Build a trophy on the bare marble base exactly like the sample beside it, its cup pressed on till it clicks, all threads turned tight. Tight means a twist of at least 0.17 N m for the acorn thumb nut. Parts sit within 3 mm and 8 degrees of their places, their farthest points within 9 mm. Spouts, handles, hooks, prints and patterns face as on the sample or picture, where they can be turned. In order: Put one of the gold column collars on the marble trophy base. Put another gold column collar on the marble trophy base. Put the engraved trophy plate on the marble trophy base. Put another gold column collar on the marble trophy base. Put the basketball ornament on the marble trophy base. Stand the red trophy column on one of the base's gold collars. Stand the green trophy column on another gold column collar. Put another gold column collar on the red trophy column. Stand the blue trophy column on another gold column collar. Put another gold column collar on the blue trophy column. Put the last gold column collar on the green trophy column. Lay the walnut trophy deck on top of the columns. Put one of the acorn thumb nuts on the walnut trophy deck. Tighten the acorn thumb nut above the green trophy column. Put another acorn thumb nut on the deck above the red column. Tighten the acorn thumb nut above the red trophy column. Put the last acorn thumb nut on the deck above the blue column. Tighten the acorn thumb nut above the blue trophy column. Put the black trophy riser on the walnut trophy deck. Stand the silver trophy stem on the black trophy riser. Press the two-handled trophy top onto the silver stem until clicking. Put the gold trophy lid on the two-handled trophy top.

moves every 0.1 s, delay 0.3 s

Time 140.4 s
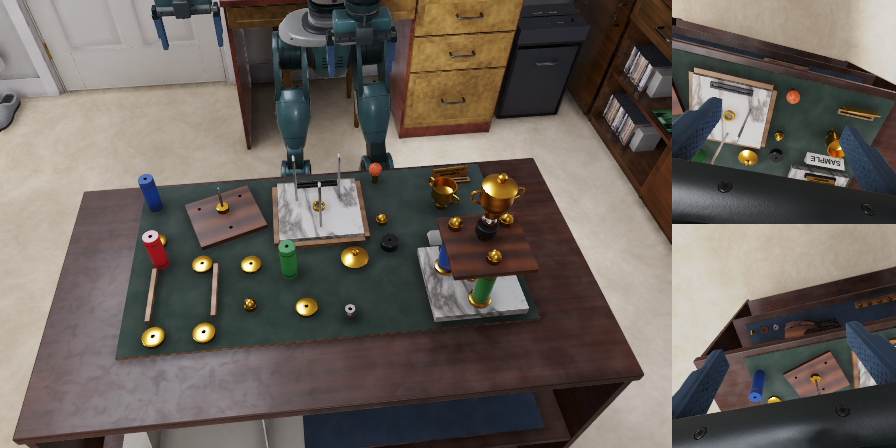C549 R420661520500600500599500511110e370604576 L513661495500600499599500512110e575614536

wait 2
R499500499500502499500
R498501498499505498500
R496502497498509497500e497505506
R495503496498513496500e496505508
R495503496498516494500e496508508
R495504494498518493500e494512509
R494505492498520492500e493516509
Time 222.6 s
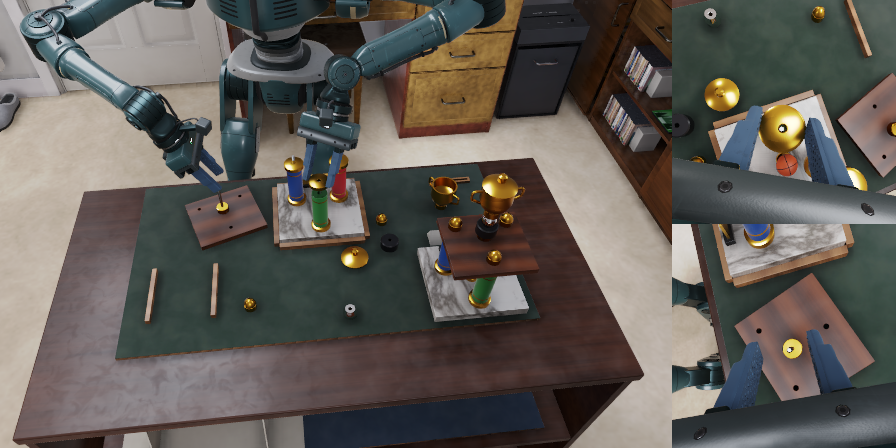C549 R436703455550587502505500400043e351644500 L491689439478585451409500541040e569622495

R500535499 L500517500
R500541500 L500514500
R500536501 L500508500
R500526500
R500514500
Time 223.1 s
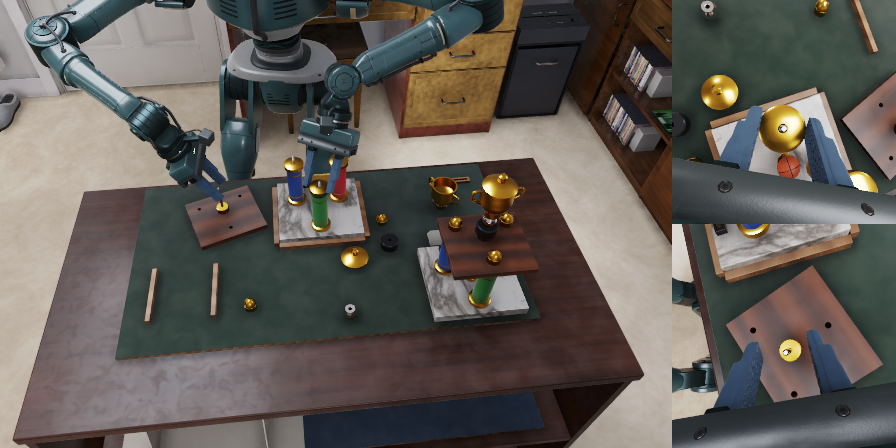C549 R436712455550587503505500400043e353649500 L491694439478585451409500541040e568625494

hold
hold
R500500500500500500474
hold
hold
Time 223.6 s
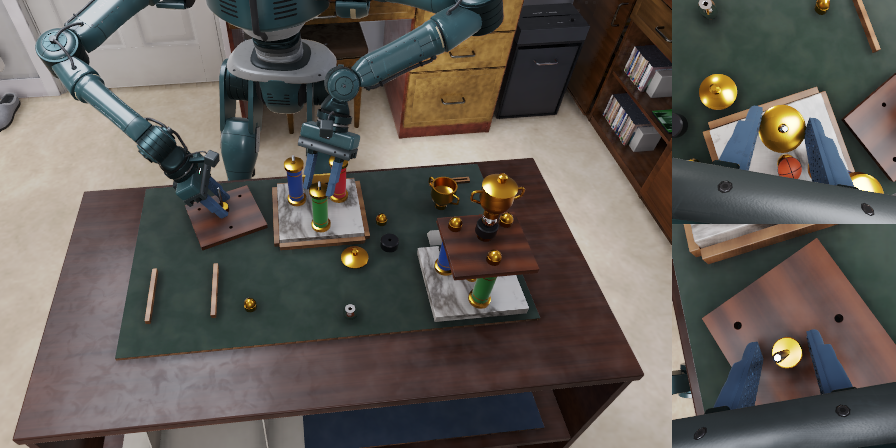C549 R436724455550587502505500400043e355655500 L491695439478584451409500541040e568625494

hold
R500500500
hold
hold
hold
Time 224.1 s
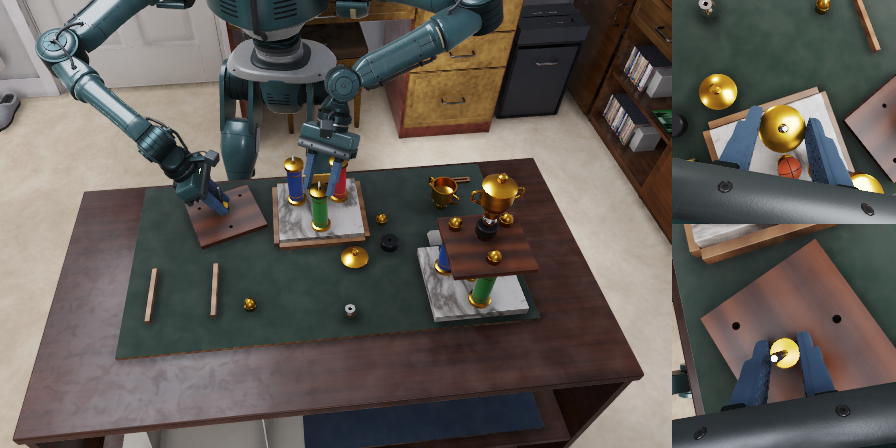C549 R436724455550587502505500400026e355655500 L491695439478584451409500541040e568625494

L500501500501500500510
R500498499 L500499500
R500491499 L501493501
R501481497500501500500e497486498 L503485504
R505469488499503500500 L507475514e512488514
R510462478499504500500 L512469522500499500488
R516461467500506500500 L522474522502493499500
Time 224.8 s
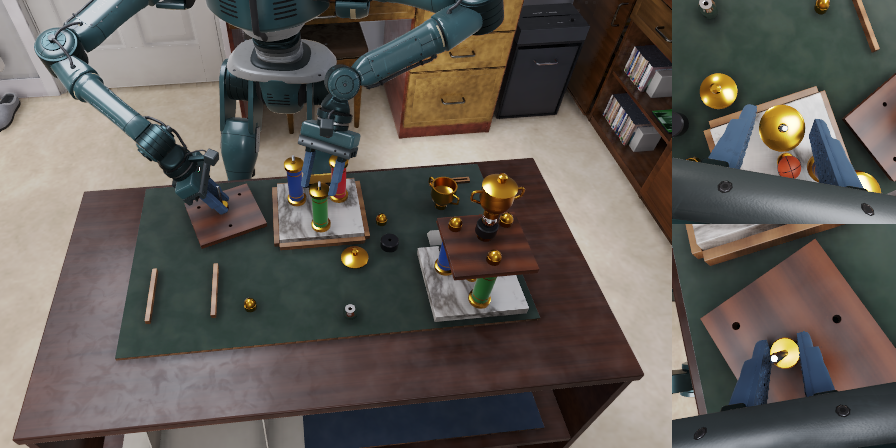C549 R436722455550587503504500400026e355654500 L491693439478585452409500541050e569625494

R520465462500508500500 L532486517504487498500
R528467465499509500500 L543501508506478498500
R535467474499510500500 L551513500508471498500
R541466484499510499500 L556521497510467498500e509506512
R544467494499509499500 L557523495510466499500e508506511
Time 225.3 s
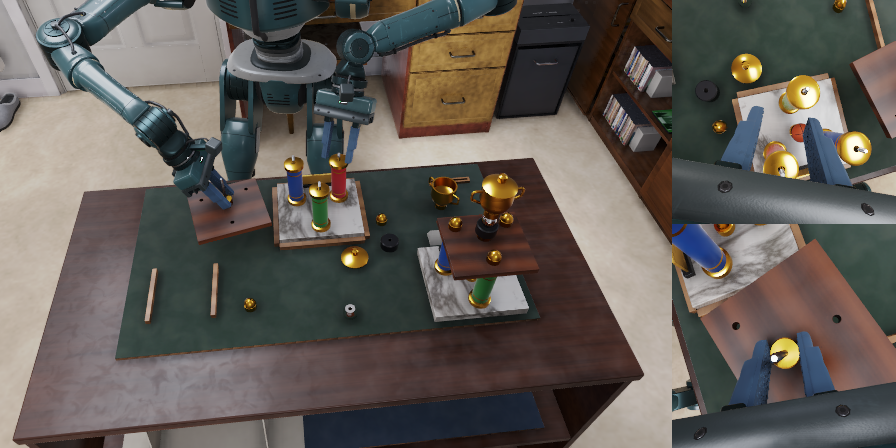C549 R444703440550587497494501400026e362645493 L503682449486587452404500528038e577621505

R542471502499509500500 L555522495509466501500e508508511
R539474506499508500500 L555523497509466502500e508510511
R530480506500505500500 L555523497509466503500e507507511
R519487505500503499500 L554522497509466504500
R508494502 L552521496507467505500
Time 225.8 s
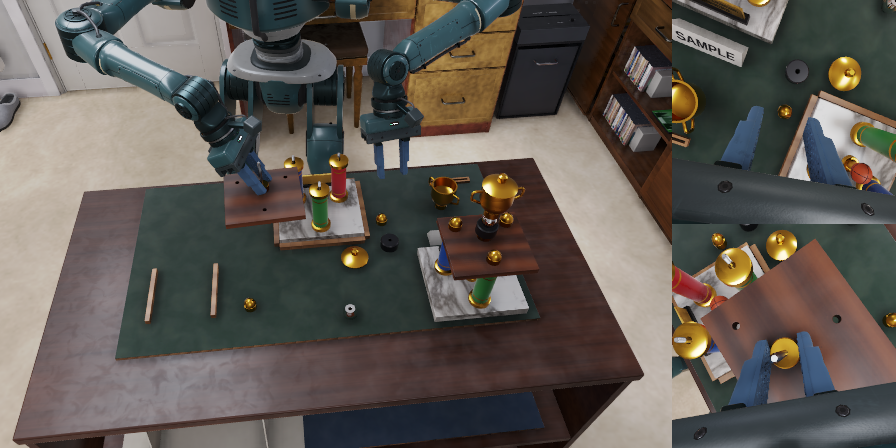C549 R464688436549587489478500402026e378635486 L529692448509594466404499473038e582626513

L552522496507466506500
L552522496506466507500
L551521495504467507500
L549520495503468508500
L545519495502470508500
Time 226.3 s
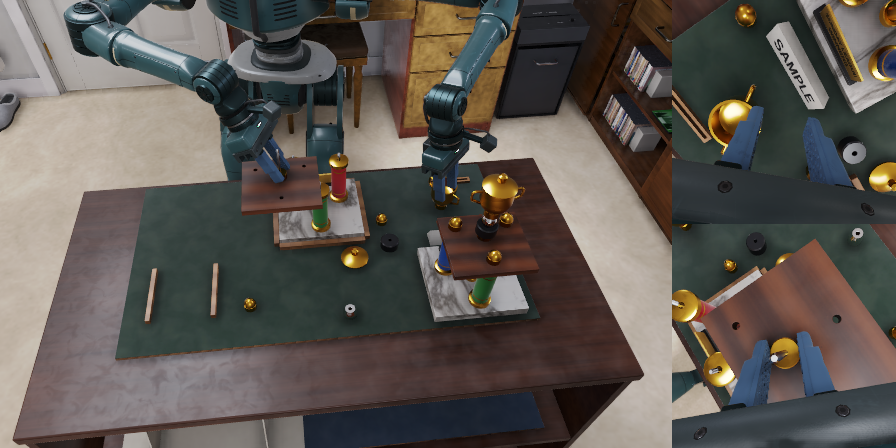C549 R474682438548586486472500404026e384631484 L562705447513599492445500417038e585630517

L535514495501477506500e497503493
L522509497501485503500e497500495
L510504498500493501500e498500497
hold
hold
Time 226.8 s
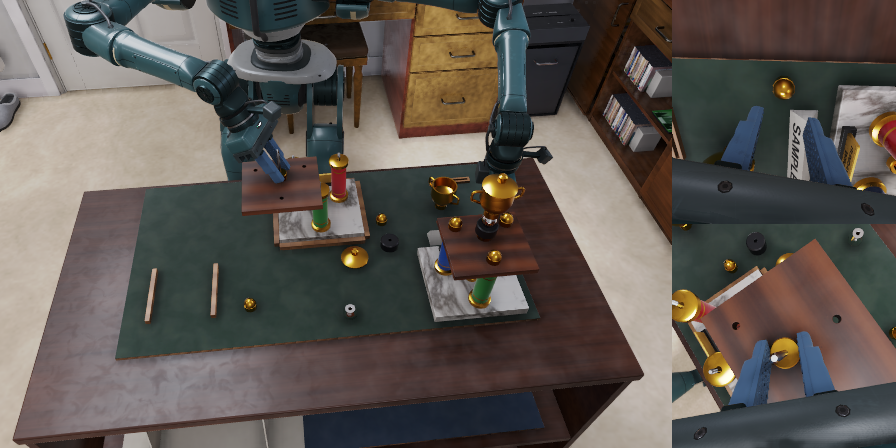C549 R474682438548586486473500404026e384631484 L584715445500600500493500400038e584634516

hold
R507499507
R516499514
R525500522
R530500527500501500500
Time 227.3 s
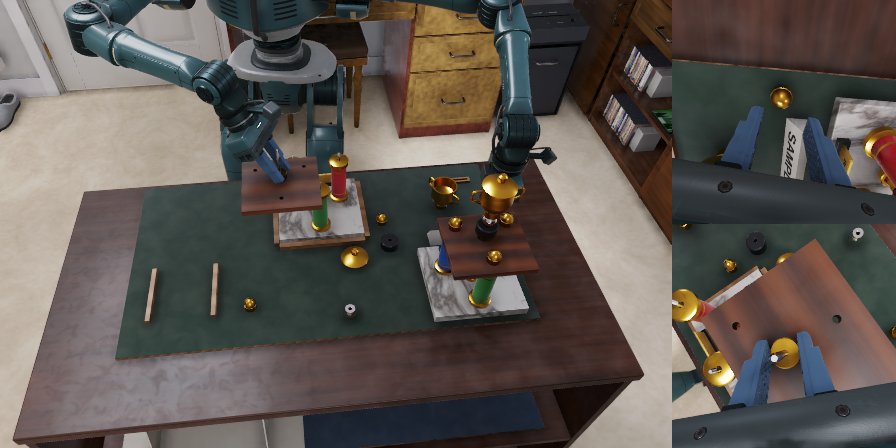C549 R474682438548586486472500404026e384631484 L586716445500600500497500400038e584634515

R531500527
R527501524
R517503516
R508505507
R502506502
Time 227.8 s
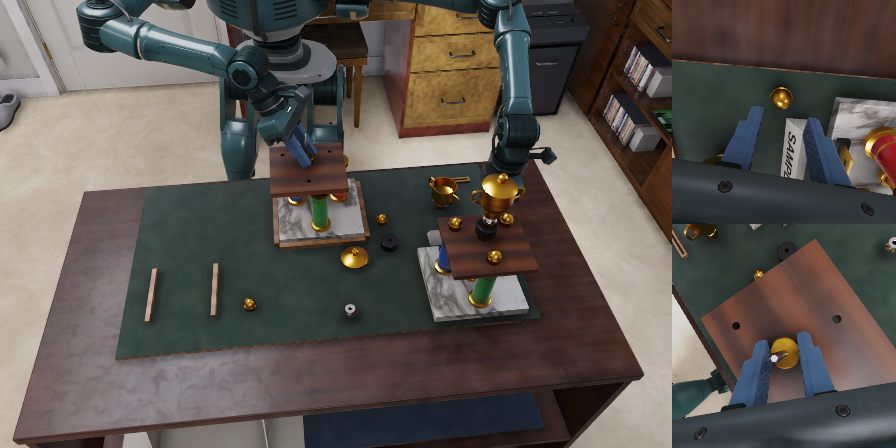C549 R488682451548587486472500404026e391629483 L586716445500600500497500400038e584634515

R500506501e500500500
R499504500e500498500
R500501500
R500499500
hold
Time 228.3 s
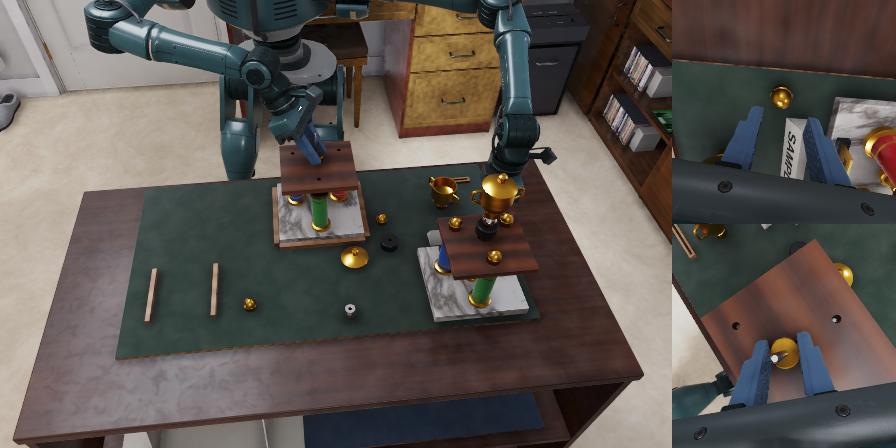C549 R491686454548587486472500404026e394629483 L586716445500600500497500400038e584634515

L500501500
R500499500 L502506501
R500500501 L504513502
R501504501 L505521502
R500507501 L504525502
R500508500 L502522502
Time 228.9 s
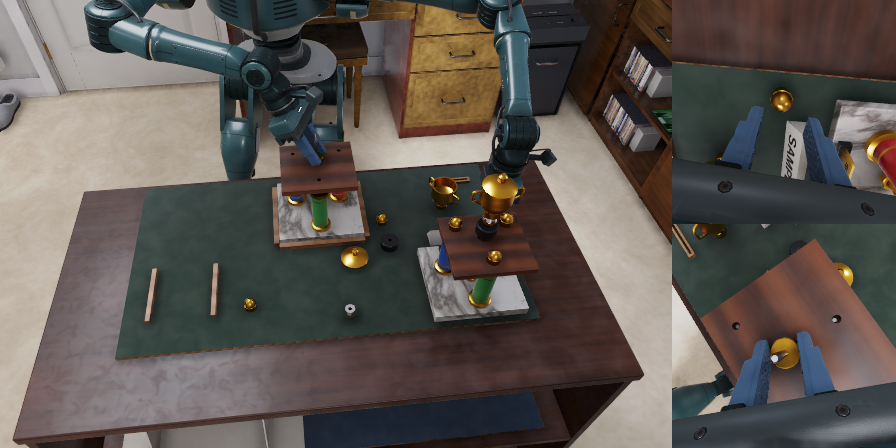C549 R491686454548587486472500404026e394629483 L586718445500600500497500400038e584634515

R499507500 L501516501
R500504500 L500508500
R500501500
hold
L500500500500500500476
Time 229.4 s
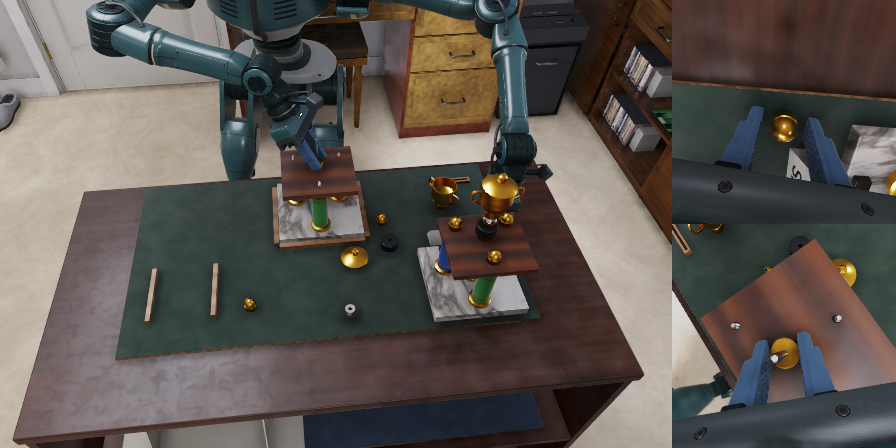C549 R491689455548587486472500404026e394630483 L588728446500600500497500400038e582637512

hold
hold
hold
hold
hold
R500500500500500500510 L500500500500500500490
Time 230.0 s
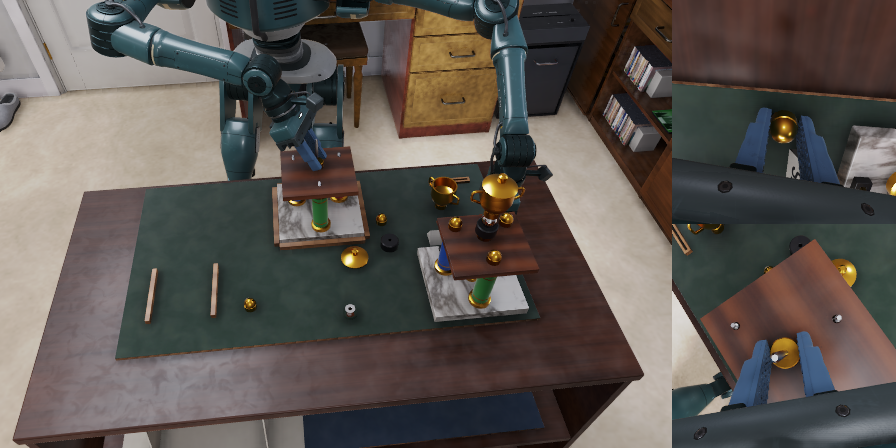C549 R491689455548587486472500404026e394631483 L588728446500600500497500400024e582637512

R500499500500500500509 L500498500
R499493500 L500490500
R496487501 L499478500
R483488505 L493463500
R467493508500500500506 L486452500
R451497506 L475450500500501500500
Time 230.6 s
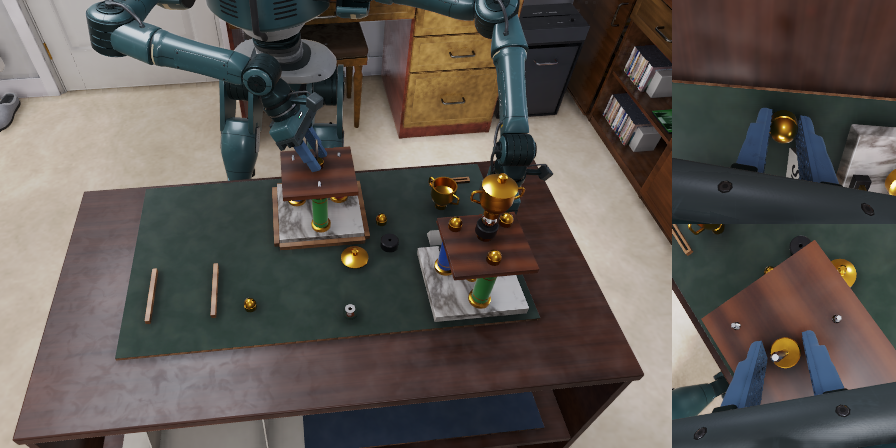C549 R491688455548587486472501404035e394630483 L588727446500600500497500400023e583637512

R441499502 L464454499
R440501498 L454465499501502500500
R443501496 L447473500e494487490
R455501495 L443481500500502500500e492488486
R471501497 L442485500500502501500e489491481
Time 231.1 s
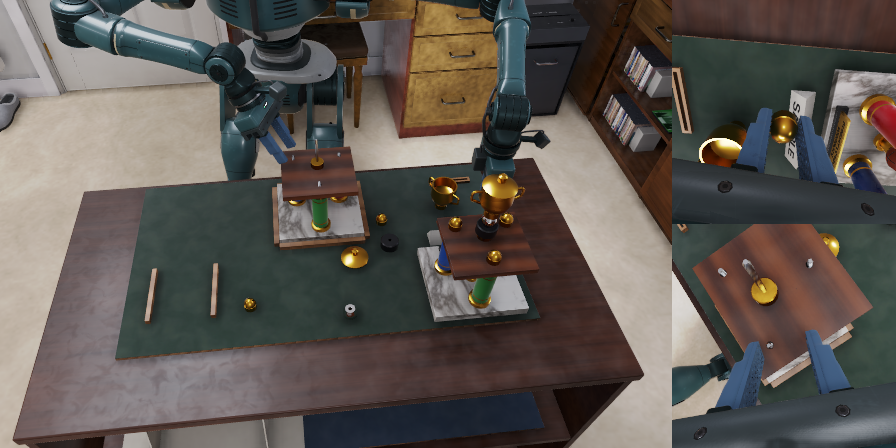C549 R471685457548586486472500404041e375628487 L578703446500600499496499400023e586631519

R486501498 L441488500501502501500e486490478
L442489499501502501500
L441488499500503500500
L441488500
L441488500500502500500
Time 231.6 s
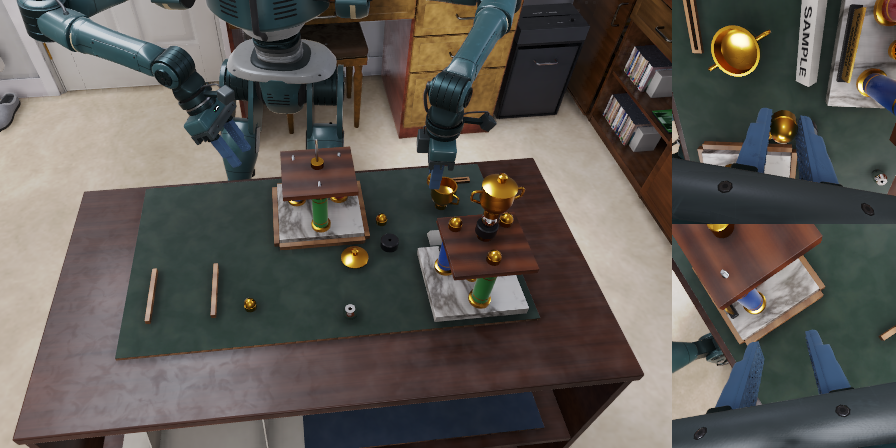C549 R451685454548586486472500404041e358630495 L547693445500600500493500400023e581626510

L442488500500503501500e471487473
L443489499e468486474
L445490499500502501500
L448494499500502500500
L454499500500502500500
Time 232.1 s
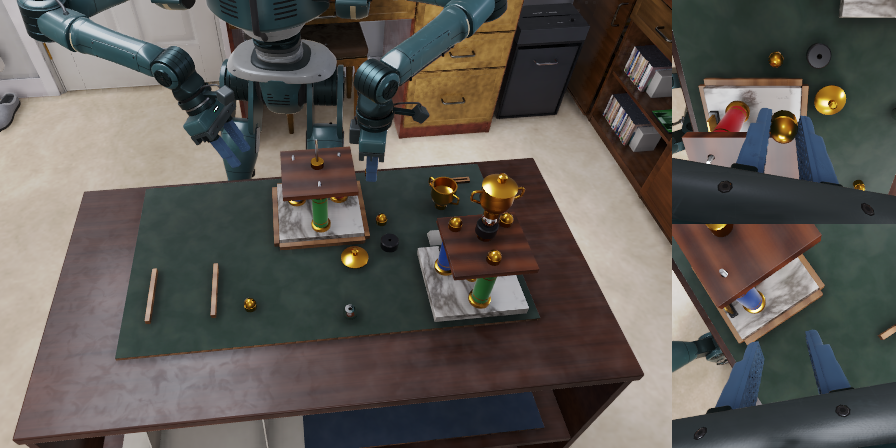C549 R451685454548586486472500404041e358630495 L515686443501600500488500401023e568620495

L467506500
L481510500
L492508500
hold
hold
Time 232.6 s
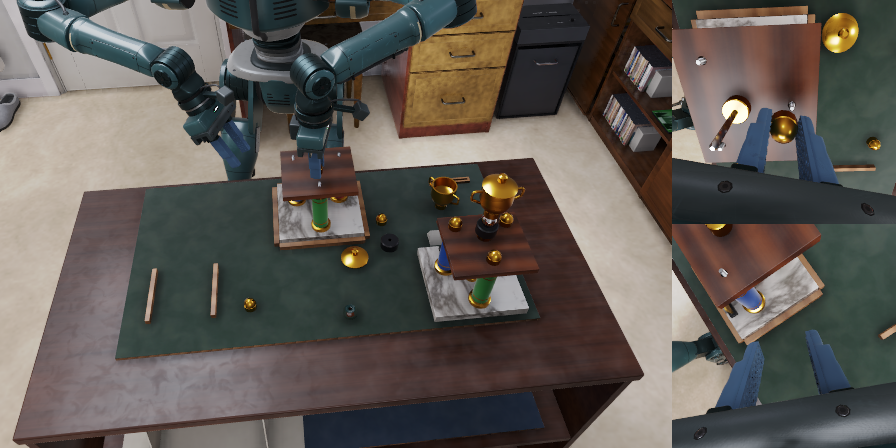C549 R451685454548586486472500404041e358630495 L490684442500600500485500401023e551616483

hold
L507501497
L513503494
L512506495
L507507497
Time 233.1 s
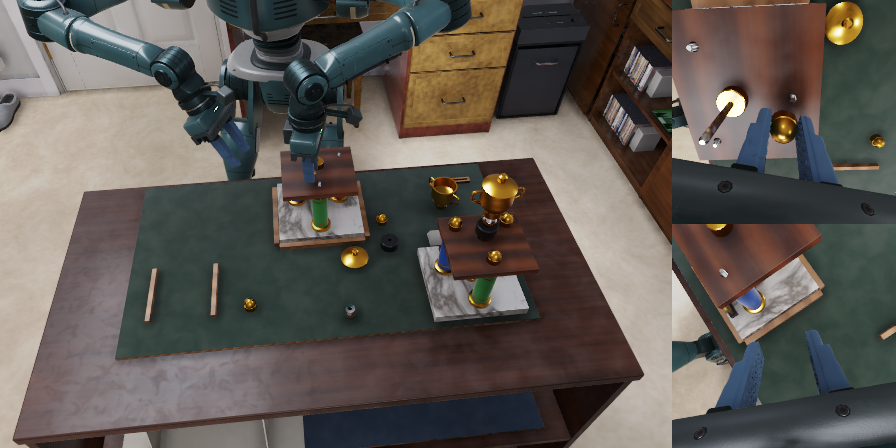C549 R451685454548586486472500404041e358630495 L488687442500600500485500401023e549617482

L502507499
L501506499
L500504500
L500501500
hold
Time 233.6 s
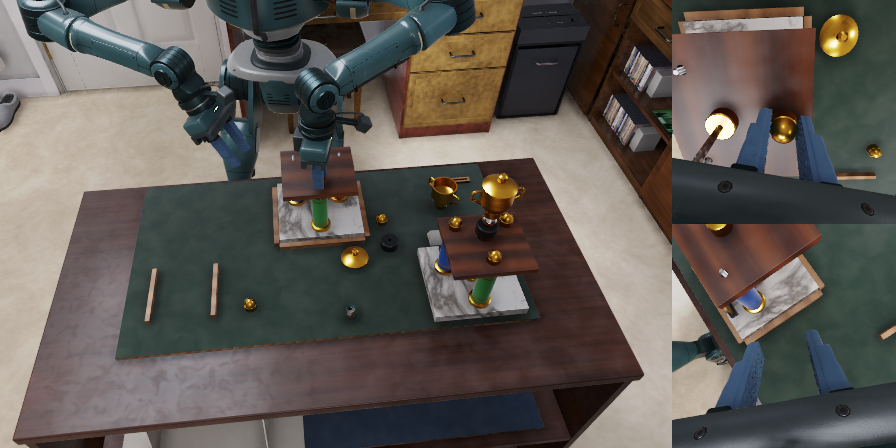C549 R451685454548586486472500404041e358630495 L492690441500600500485500401023e552619483

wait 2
L500500500500517500500
L500500500500534500500
L500501500500544500500e500501500
L500501500500550500500
L500501501500552501500
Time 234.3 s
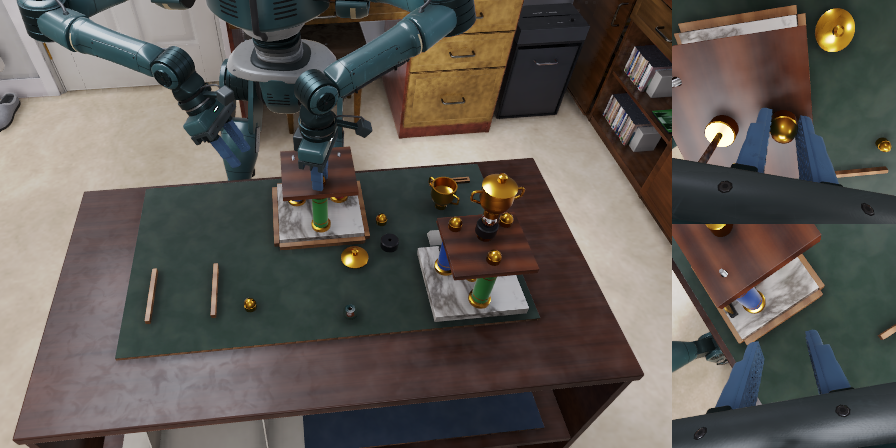C549 R451685454548586486472500404041e358630495 L492690440500600500468500405023e552620483

L500501501500553501500
L500501501500552500500
L501501501500553500500e501502500
L501501501501553501500
L501501501501553500500
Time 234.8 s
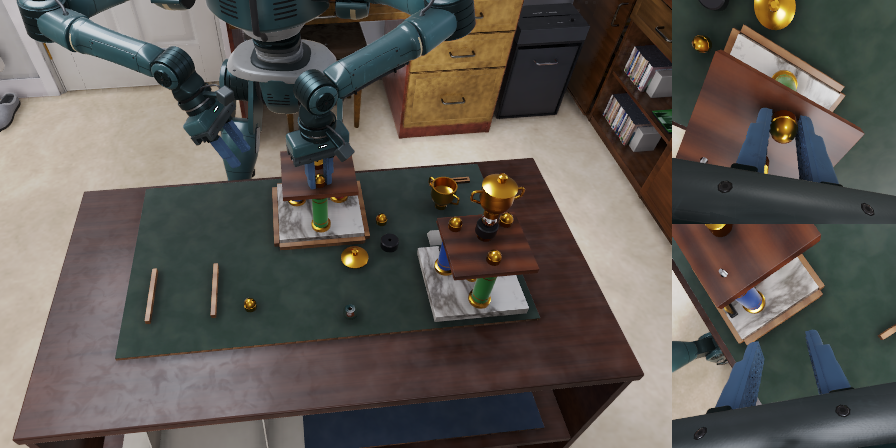C549 R451685454548586486472500404041e358630495 L492690440500600500405500469023e552622483

L502501501501553500500
L502501501501553501500
L502501501501553500500e502501501
L502501501501553500500
L502501501501553500500
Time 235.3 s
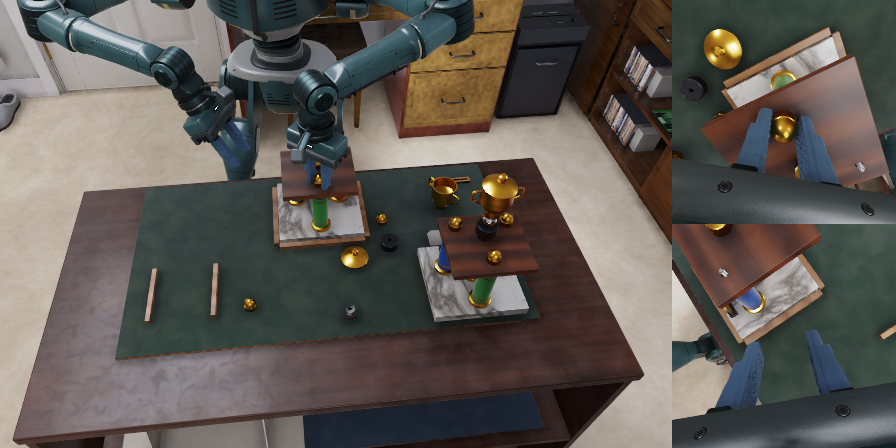C549 R451685454548586486472500404041e358630495 L492690440500600500416500554023e552624482

L503501500501552500500
L503501500501552500500
L503501500501552500500e502501501
L503501499501553500500
L503501499501553500500
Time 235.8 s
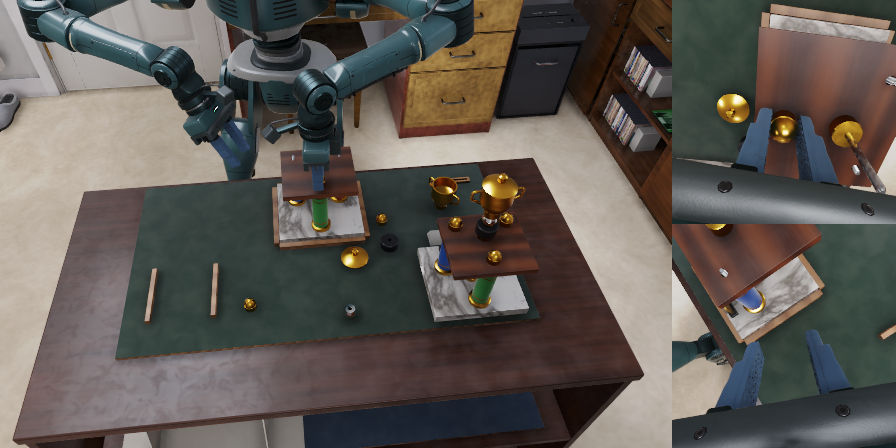C549 R451685454548586486472500404041e358630495 L491690441500600499509501600023e553625482

L502501499501552500500
R500500500 L502501499500552500500
L502501498500552500500e500500500
L502501498500553500500
L501501498500553500500
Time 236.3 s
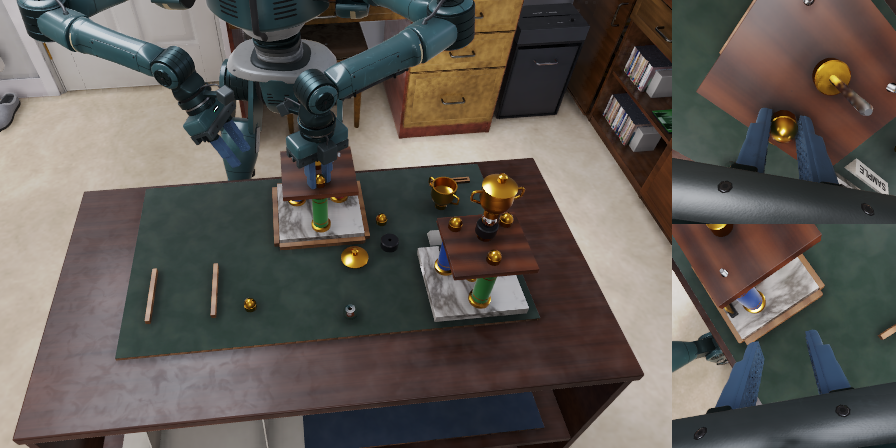C549 R451685454548586486472500404041e358630495 L492690441500600500588500548023e554627482

L501501498500552500500
L501501498500548500500
L500501498500540500500e500500500
L500501498500523501500
L500501499500508501500
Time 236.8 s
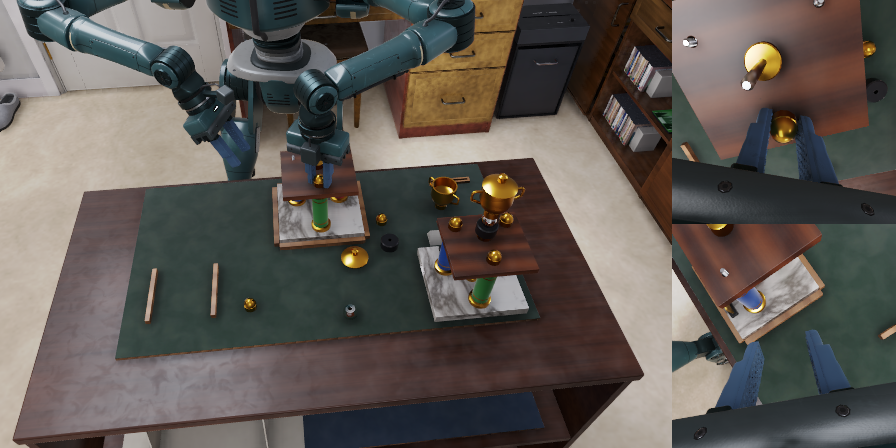C549 R451685454548586486472500404041e358630495 L492690441500600500593500463023e554628482

hold
hold
L500501499500486500510
L500501499500471500508
L500500499500459500500
